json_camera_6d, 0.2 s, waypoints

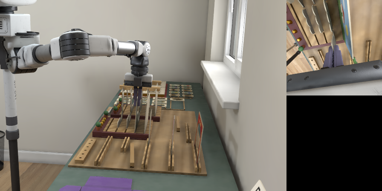R -26 31 1572, -7 98 20, 100 8 -6, 2. Base. Camera 526, 3 -98 -22
{"arm": {"position": [-0.026, 0.031, 1.572], "rotation": [0.075, -0.196, 0.978, 0.995, 0.079, -0.061], "gripper": 0.002}, "base": [0.000, 0.000, 0.000]}

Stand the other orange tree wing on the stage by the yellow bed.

{"arm": {"position": [-0.026, 0.032, 1.572], "rotation": [0.076, -0.205, 0.976, 0.995, 0.079, -0.061], "gripper": 0.020}, "base": [0.000, 0.000, 0.000]}
